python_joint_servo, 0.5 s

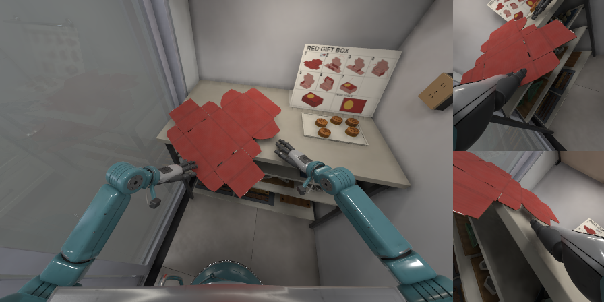R joints 11 34 -14 106 29 -39 5, 536 -257 762, 34 10 -94, 89 28 35, 28, tips 55 104 75, 26 141 100, 5 153 102. L joints 12 26 -15 121 32 -77 -6, 437 186 766, -1 1 -100, -83 55 1, 30, tips 55 -104 75, 27 -143 97, 4 -154 101. Torso joints 255. Base. Head 0 50. Camera 166 0 1304, 64 0 -77, 0 -100 0
right.servo_j([0.191, 0.596, -0.247, 1.852, 0.503, -0.682, 0.094])
right.gripper.move(0.028)
right.move_thumb(0.055, 0.104, 0.075)
right.move_index(0.026, 0.141, 0.100)
right.move_middle(0.005, 0.153, 0.102)
left.servo_j([0.201, 0.450, -0.261, 2.105, 0.552, -1.337, -0.107])
left.gripper.move(0.030)
left.move_thumb(0.055, -0.104, 0.075)
left.move_index(0.027, -0.143, 0.097)
left.move_middle(0.004, -0.154, 0.101)
torso.move(0.255)
base.move(0.000, 0.000, 0.000)
head.move(-0.001, 0.881)

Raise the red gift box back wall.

right.servo_j([0.397, 0.579, -0.402, 1.646, 0.638, -0.597, -0.044])
right.gripper.move(0.029)
right.move_thumb(0.056, 0.104, 0.075)
right.move_index(0.027, 0.144, 0.096)
left.servo_j([0.179, 0.445, -0.272, 2.062, 0.539, -1.281, -0.128])
left.gripper.move(0.029)
left.move_middle(0.005, -0.153, 0.103)
